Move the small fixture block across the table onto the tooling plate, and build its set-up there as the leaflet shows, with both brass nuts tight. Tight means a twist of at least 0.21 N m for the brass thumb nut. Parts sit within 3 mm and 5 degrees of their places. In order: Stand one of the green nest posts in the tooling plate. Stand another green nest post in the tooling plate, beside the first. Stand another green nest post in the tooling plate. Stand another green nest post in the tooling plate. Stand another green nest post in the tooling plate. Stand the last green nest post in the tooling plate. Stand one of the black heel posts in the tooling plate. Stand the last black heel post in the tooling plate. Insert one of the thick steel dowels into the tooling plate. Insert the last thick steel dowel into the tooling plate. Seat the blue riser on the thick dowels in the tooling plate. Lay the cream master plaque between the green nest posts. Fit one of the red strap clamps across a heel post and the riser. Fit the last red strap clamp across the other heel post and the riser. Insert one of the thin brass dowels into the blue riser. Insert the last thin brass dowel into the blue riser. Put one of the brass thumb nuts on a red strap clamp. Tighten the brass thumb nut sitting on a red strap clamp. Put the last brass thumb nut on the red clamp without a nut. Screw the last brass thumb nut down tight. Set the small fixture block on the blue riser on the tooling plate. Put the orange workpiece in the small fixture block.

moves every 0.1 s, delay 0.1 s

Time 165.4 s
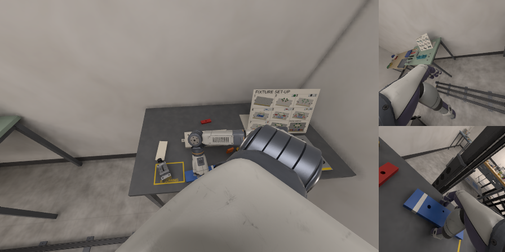C551 R515677315500600499523499403070t515504625i524589625m507589625r490540566l479539559e581605324 L358560192500600500571500430096t515512623i521394624m504394625r487393622l472396602e406573130 E455550

Rt500505500i500495500m500495500
hold
Ri500495500m500495500
Rt500504500i500495500m500495500
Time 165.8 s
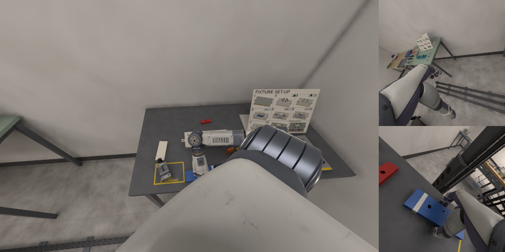C551 R515677315500600500523500403062t515508625i524584625m507585625r490540566l479539559e581605324 L358560192500600500571500430096t515512623i521394624m504394625r487393622l472396602e406573130 E455550

Rt500504500i500495500m500495500
Rt500504500i499500500m500495500
R500500500t500504500m500501500
Rt500499500
Rt501509499i500494499m500494498r500500499l500500499
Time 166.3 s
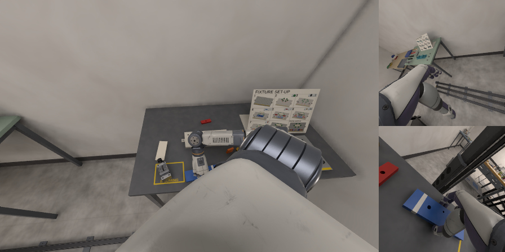C551 R515677315500600500523500403055t515512625i523582625m507582626r490540566l479539559e581605324 L358560192500600500571500430096t515512623i521394624m504394625r487393622l472396602e406573130 E455550

Rt501520497i500488499m499488497r500500497l500500497
Rt502529494i499484498m499484496
Ri499486498r500500497l501501497
Rt502529494i499485498m500484497r500500497l501501498
Rl501501498
